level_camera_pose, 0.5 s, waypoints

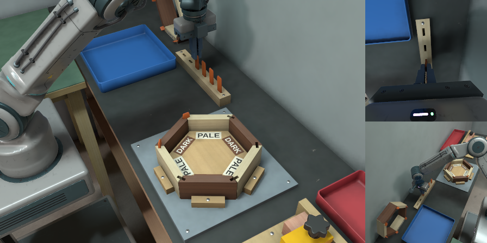R 3 586 925, 0 100 0, 89 0 45, 4. Camera 654, -4 68 73, 100 7 0
R501646481500600500589500545004

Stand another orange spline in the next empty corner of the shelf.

R501627480500600500589500545000
